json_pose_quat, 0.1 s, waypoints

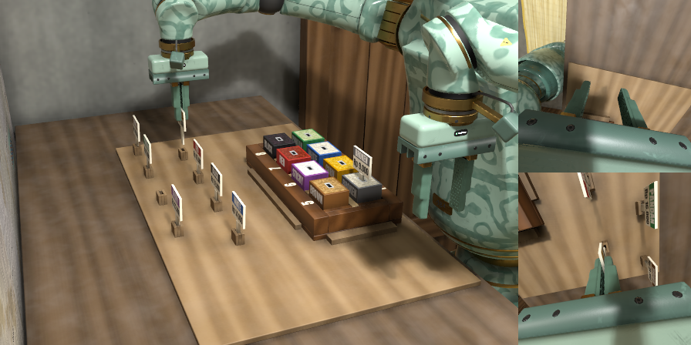R 579 -336 109, 0 0 -100, 100 -3 0, 3. L 393 265 159, 0 1 -100, 100 -2 0, 45. Base. Camera 865 855 541, -32 -85 -42, -93 36 -1
{"right": {"position": [0.579, -0.336, 0.109], "rotation": [0.001, 0.716, 0.698, 0.002], "gripper": 0.003}, "left": {"position": [0.393, 0.265, 0.159], "rotation": [0.002, -0.713, -0.701, -0.003], "gripper": 0.045}, "base": [0.000, 0.000, 0.000]}

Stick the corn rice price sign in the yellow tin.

{"right": {"position": [0.565, -0.316, 0.141], "rotation": [0.004, 0.713, 0.701, 0.005], "gripper": 0.000}, "left": {"rotation": [0.001, -0.713, -0.701, -0.002]}, "base": [0.000, 0.000, -0.001]}
